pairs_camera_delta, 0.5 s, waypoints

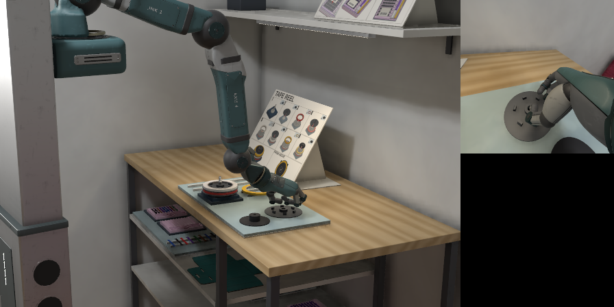R 165 148 2028, 16 66 74, 96 6 -27, 15, tips 17 26 107, 17 68 108, 6 44 75. Camera 675, 0 -97 -24

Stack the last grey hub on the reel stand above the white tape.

position x=-10 y=+4 z=+12 rotation rx=+0.0 ry=-1.5 rz=+0.0 grip=-1 thumb thumb_x=+0 thumb_y=-1 thumb_z=+0 index index_x=+0 index_y=+0 index_z=+0 middle middle_x=+0 middle_y=-1 middle_z=+0
